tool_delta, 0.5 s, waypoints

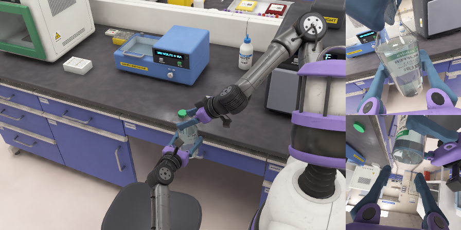R 0 757 858, -67 65 35, -46 0 -89, 58. L 5 848 861, 46 5 89, 89 0 -46, 70. Camera 964, -4 65 76, 100 6 0

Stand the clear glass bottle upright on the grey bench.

R499500499500500500471 L501500500500500500496
